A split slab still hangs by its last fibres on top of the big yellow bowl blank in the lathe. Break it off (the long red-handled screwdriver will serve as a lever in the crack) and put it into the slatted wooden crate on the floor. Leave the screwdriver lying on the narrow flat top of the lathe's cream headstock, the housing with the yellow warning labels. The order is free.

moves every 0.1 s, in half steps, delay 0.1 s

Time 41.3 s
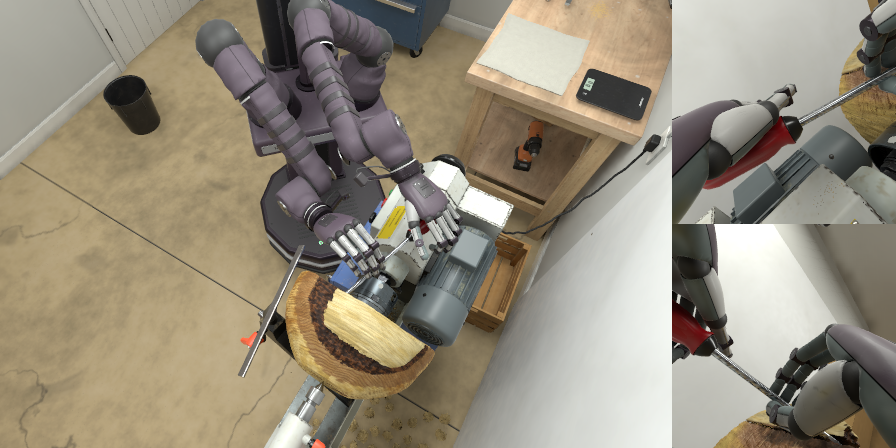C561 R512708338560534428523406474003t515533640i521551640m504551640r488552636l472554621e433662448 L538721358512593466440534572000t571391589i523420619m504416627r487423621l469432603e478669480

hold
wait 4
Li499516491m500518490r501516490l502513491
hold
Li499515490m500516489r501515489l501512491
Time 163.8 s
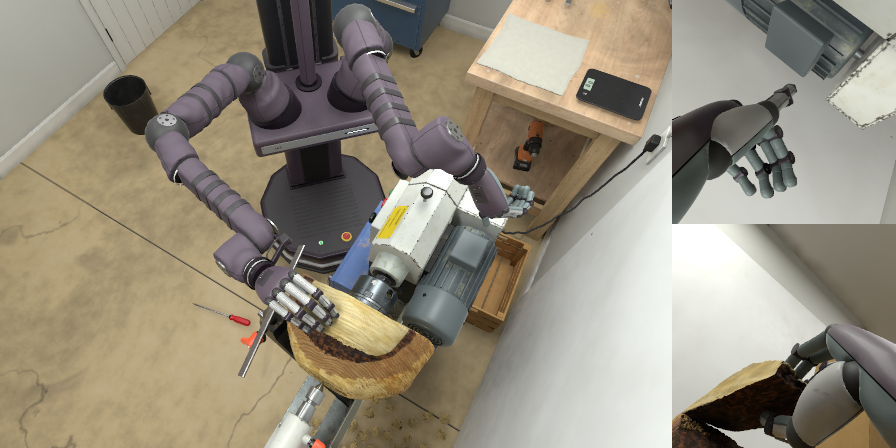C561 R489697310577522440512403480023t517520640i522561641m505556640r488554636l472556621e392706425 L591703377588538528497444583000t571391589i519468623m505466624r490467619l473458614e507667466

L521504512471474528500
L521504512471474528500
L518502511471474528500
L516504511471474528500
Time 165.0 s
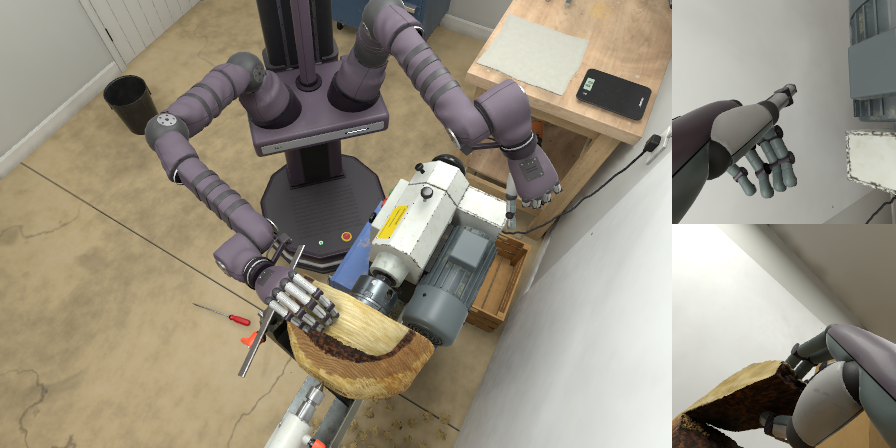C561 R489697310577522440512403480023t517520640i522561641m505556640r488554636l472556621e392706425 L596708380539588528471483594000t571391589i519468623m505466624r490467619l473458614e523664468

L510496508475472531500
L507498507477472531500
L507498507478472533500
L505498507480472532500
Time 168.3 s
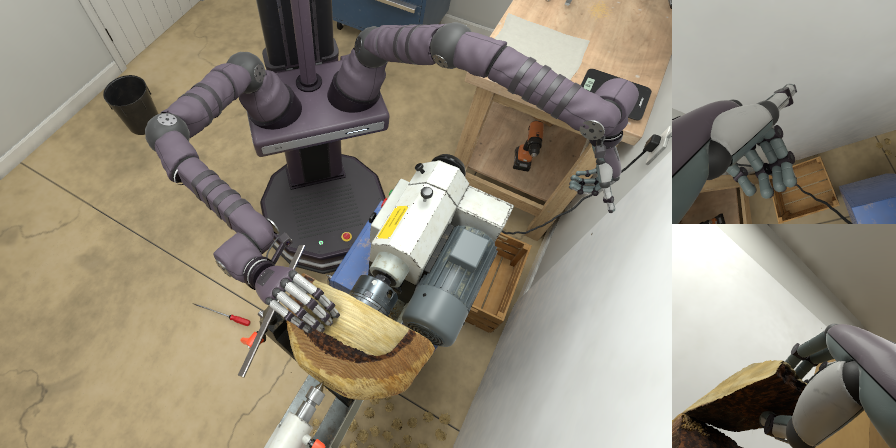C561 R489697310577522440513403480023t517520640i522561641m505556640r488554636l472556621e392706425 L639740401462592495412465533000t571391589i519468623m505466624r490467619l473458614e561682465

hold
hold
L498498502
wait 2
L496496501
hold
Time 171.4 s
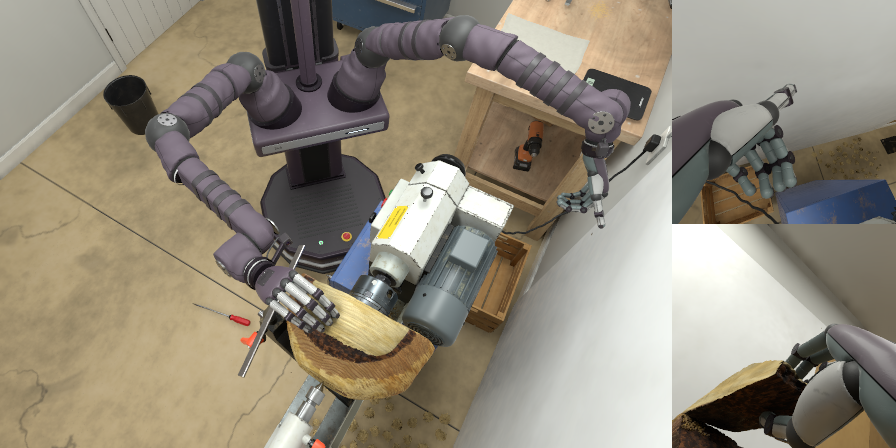C561 R489697310577522440513403480025t517519640i521561641m504556640r488554636l472556621e392706425 L629741391442578474422458547000t571391589i519468623m505466624r490467619l473458614e566679471

Rt500497500i501504500m500504500r500505500l500505500 L513486599515530475500
Rt500493500i500510500m500511500r500511500l500515500 L513488610517534472500
Rt499489499i500514499m500517500r500515500l500520500 L510490616517536474500e481454538
Rt499492499i499509499m500513500r500512500 L509492619518538476500e481458540
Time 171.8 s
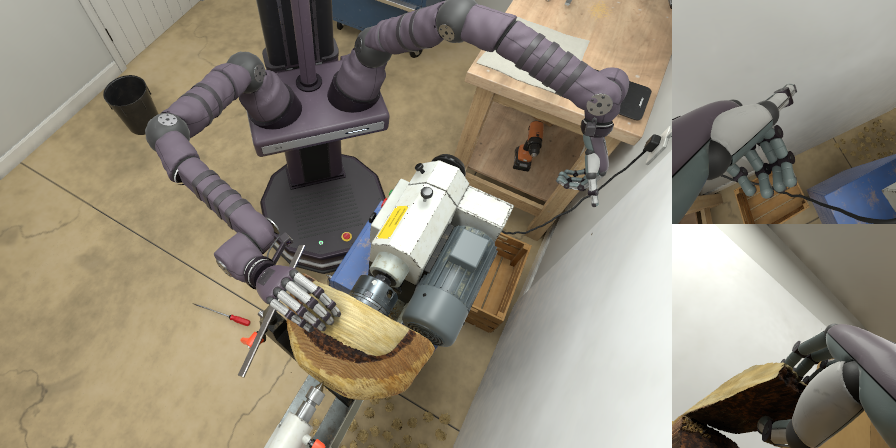C561 R489696310577522440513403480044t516510640i522571641m504568640r488565636l472571621e392706425 L632740410452588492426465558000t571391589i519468623m505466624r490467619l473458614e563670478

R494498503t499498500i500503500r500510500 L505494619518540478500e484460542
R479494518 L503498620519540480500
R456484535t499502500 L498502618519542482500
R429472554 L496504617519542484500
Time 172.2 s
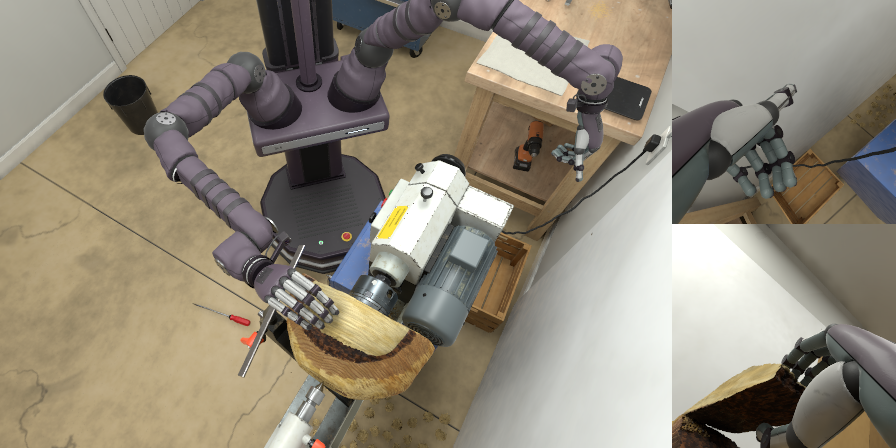C561 R487696313577522440512403480051t515509640i521575641m504574640r488575636l472578621e389704427 L634740431464593511437467571000t571391589i519468623m505466624r490467619l473458614e560662486

R415460567500500502500t500501500 L494506615518544486500
R435438574502498508500 L491510610518544488500
R472418575503496516500 L488514608517544491500
R519410566507496527500 L485518603515546493500
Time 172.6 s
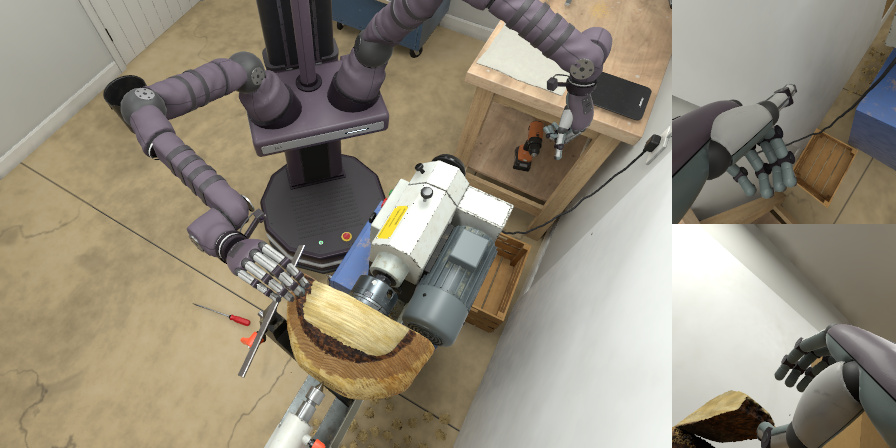C561 R475686324576525441516403480050t515509640i522574641m504574640r488575636l472578621e379692439 L633742451477593529454464581000t571391589i519468623m505466624r490467619l473458614e558657497

R549416556513500536500 L485520601515546493500
R553440541518504541500 L485520591513544495500
R540466529520510541500 L485520578511540496500
R515498513522518539500 L483518562508532498500
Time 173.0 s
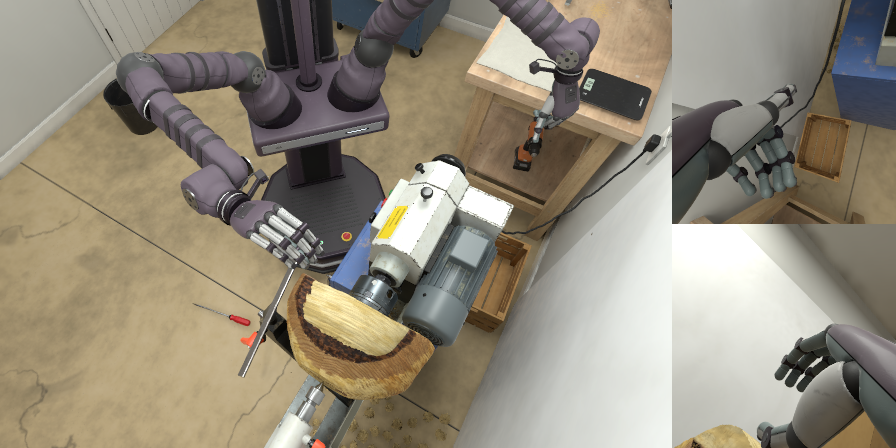C561 R483677332568547443537412471050t515509640i522574641m504574640r488575636l472578621e384677447 L632746468490591540476458588000t571391589i519468623m505466624r490467619l473458614e557653508

R496518503523522536500 L485514548506526499500
R477534494523524536500 L491508528504516499500
R461546487523526534500 L495502515
R446556484523528534500
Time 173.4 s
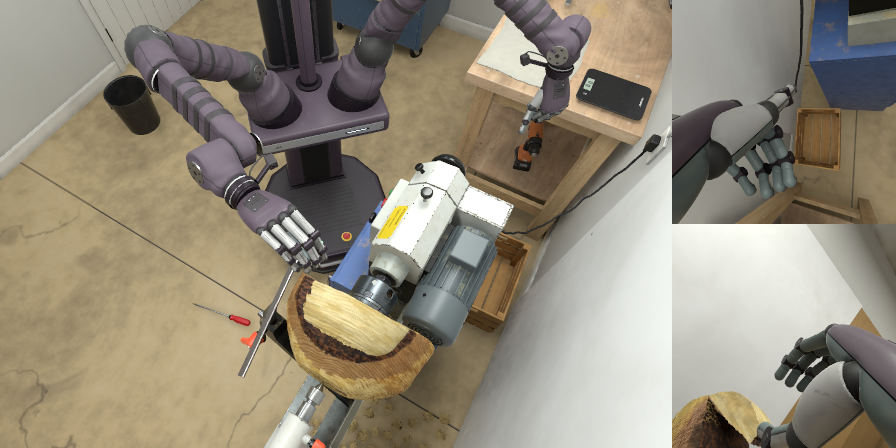C561 R480683331547568444549427453050t515509640i522574641m504574640r488575636l472578621e393666453 L630748474495590544486456589000t571391589i519468623m505466624r490467619l473458614e557652512

R434560484523528532500
R422560487524530532500
R414564488524530532500
R409568491524530532500
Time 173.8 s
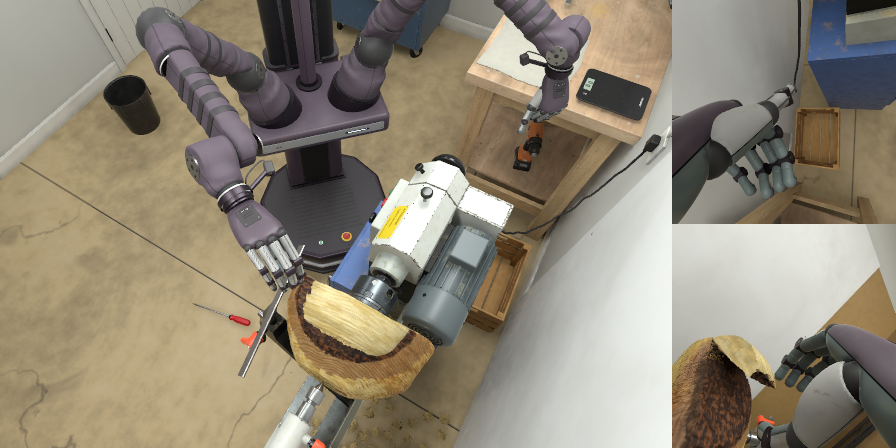C561 R467695328524582449552445435050t515509640i522574641m504574640r488575636l472578621e401660458 L630748475495590544486456589000t571391589i519468623m505466624r490467619l473458614e557652513

R403570494524528532500
R398570499526528532500
R395570504526526532500
R390570513528526531500
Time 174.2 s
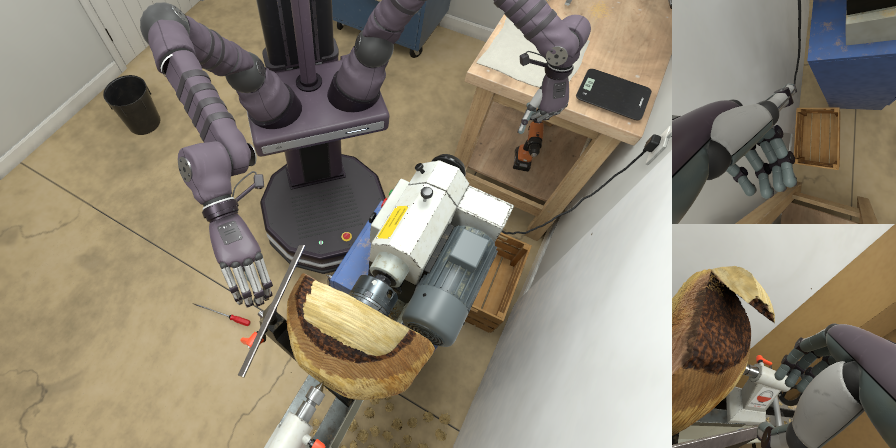C561 R448708328500592460548465419050t515509640i522574641m504574640r488575636l472578621e402659458 L630748474495590544486456589000t571391589i519468623m505466624r490467619l473458614e557652513

R388568520528524531500
R387562528530524529500
R385558536532522528500
R386552544536520526500
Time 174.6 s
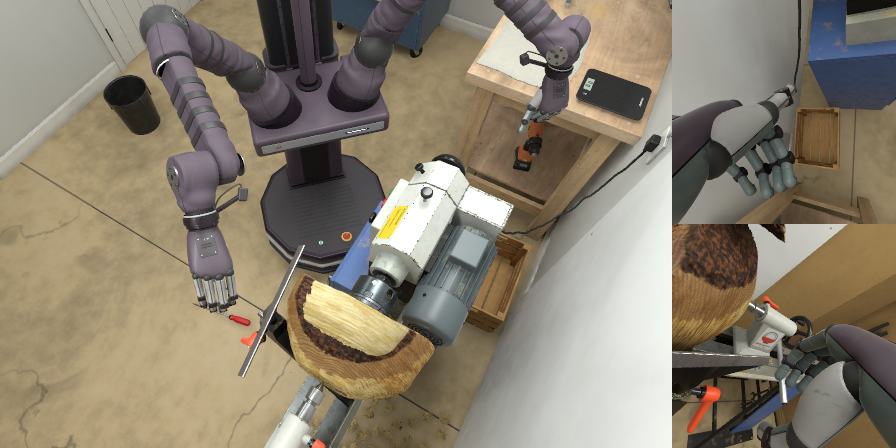C561 R428720333479595479540489409050t515509640i522574641m504574640r488575636l472578621e402660457 L630748474495590544486456589000t571391589i519468623m505466624r490467619l473458614e557652513

R386548553537516525500
R390542562539514521500e481508498
R394534571540510519500
R403524578541508512500
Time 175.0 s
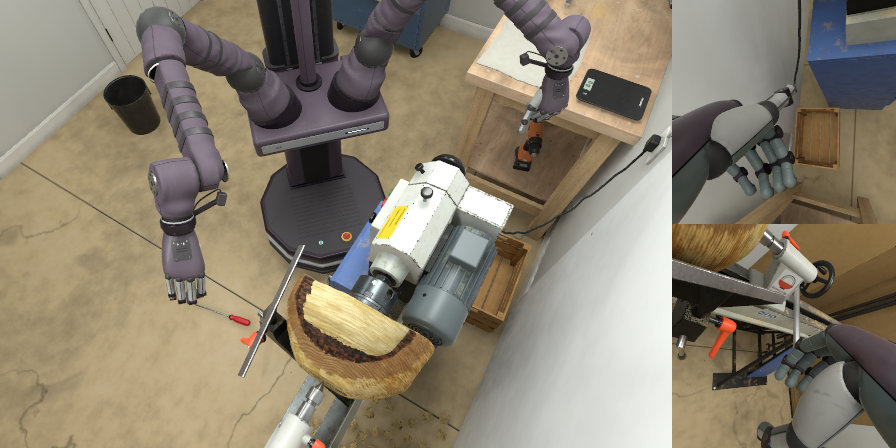C561 R408728344465594503531515406050t515509640i522574641m504574640r488575636l472578621e399661457 L630748474495590544486456589000t571391589i519468623m505466624r490467619l473458614e557652513

R416516579540504507500
R434508572533500502500
R450502558526498499500
R470498536516498499500
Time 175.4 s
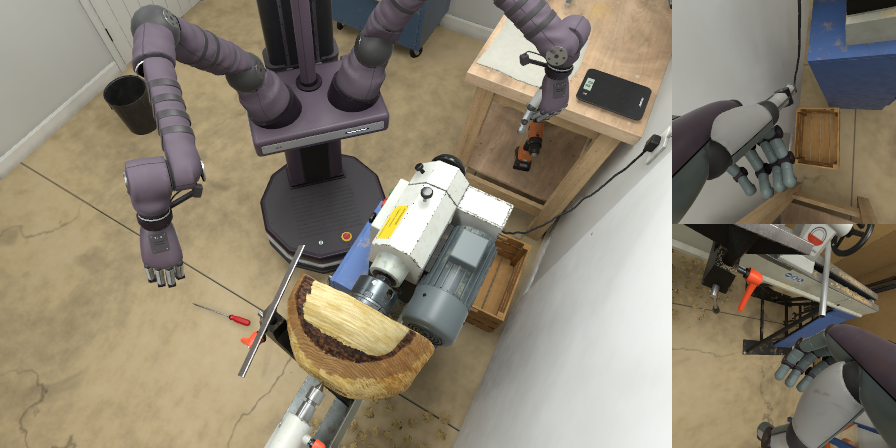C561 R395730358463590522530534411050t515509640i522574641m504574640r488575636l472578621e396660459 L630748474495590544486456589000t571391589i519468623m505466624r490467619l473458614e557652513

hold
hold
hold
hold
hold
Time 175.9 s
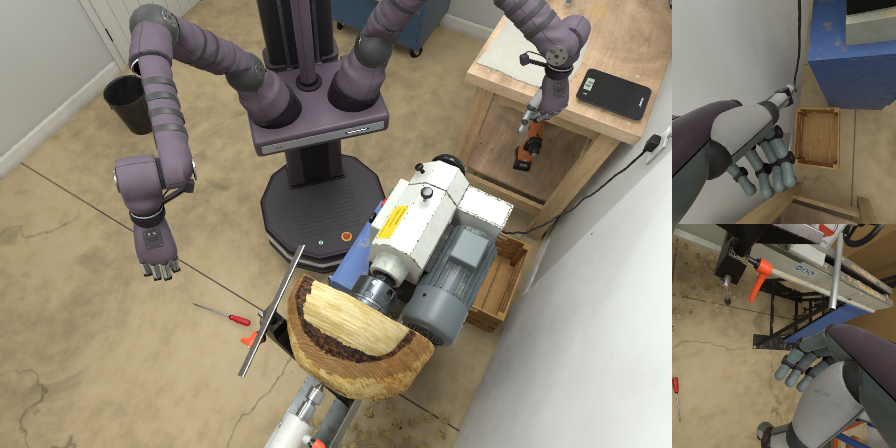C561 R393730360463589525530537412050t515509640i522574641m504574640r488575636l472578621e396660459 L630748474495590544486456589000t571391589i519468623m505466624r490467619l473458614e557652512

R496498503
R496500503
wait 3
R490510512495506495500
R480522522491512487500
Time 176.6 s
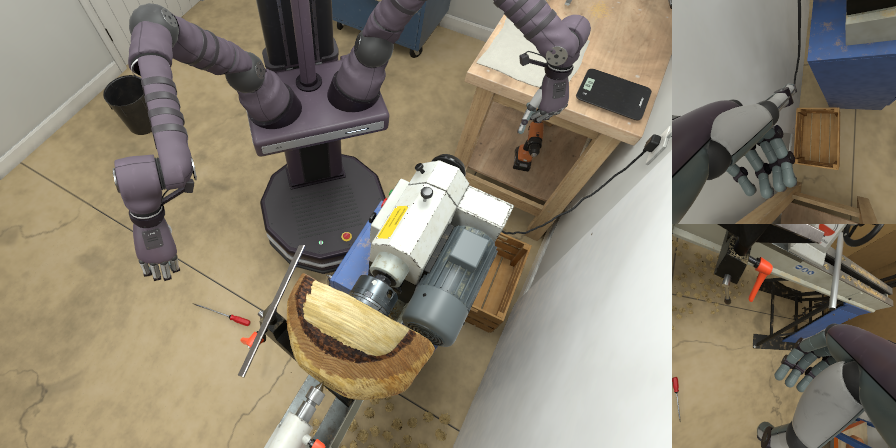C561 R393730360463589525530537412050t515509640i522574641m504574640r488575636l472578621e395660460 L630748474495590544486456589000t571391589i519468623m505466624r490467619l473458614e557652513

R470536534486520478500
R463544542481522473500
R462552548478524472500
R461554550476526472500
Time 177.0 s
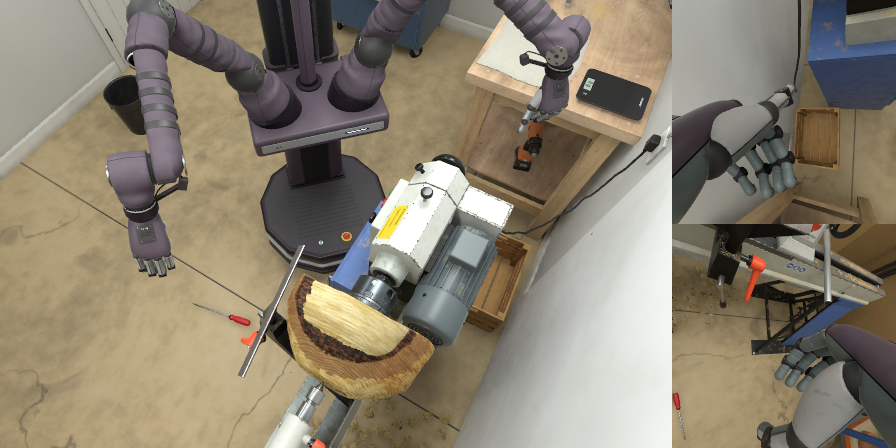C561 R389737365477595520524526406050t515509640i522574641m504574640r488575636l472578621e393656469 L630748474495590544486456589000t571391589i519468623m505466624r490467619l473458614e557652513

R461554550478528472500
R461554550478528472500
R461554550478526470500
R461556550478526470500
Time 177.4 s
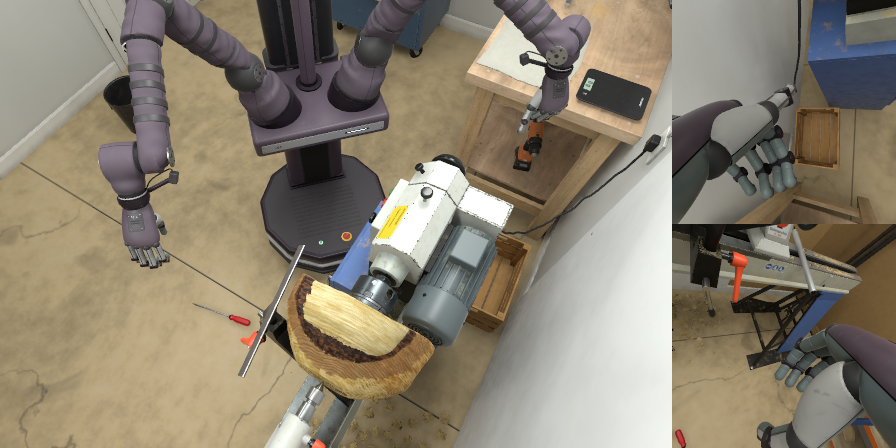C561 R384747373496599510511510401050t515509640i522574641m504574640r488575636l472578621e392653478 L630748474495590544486456589000t571391589i519468623m505466624r490467619l473458614e557652512

R461556550478526470500
R461556550478526472500
R464554548479524474500
R468550545481524475500e472510512
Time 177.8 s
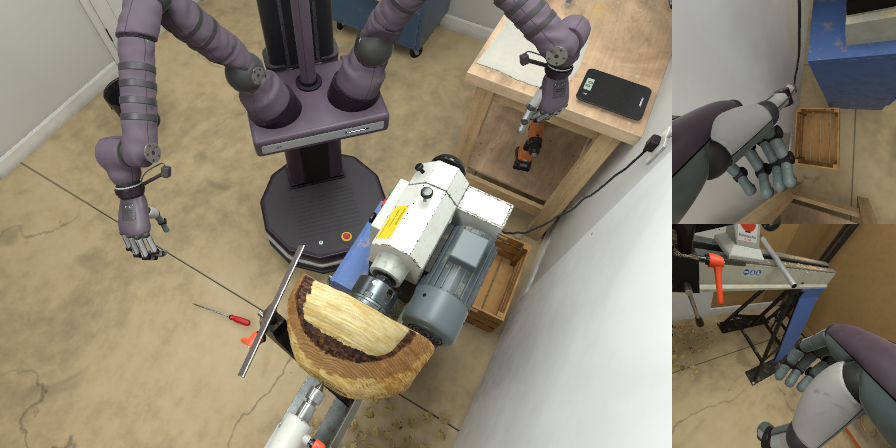C561 R378757381514599495497496400050t515509640i522574641m504574640r488575636l472578621e390653482 L630748474495590544486456589000t571391589i519468623m505466624r490467619l473458614e557652512

R469548543483522475500
R470548545483522475500
R468548545481522473500
R469546543479522476500
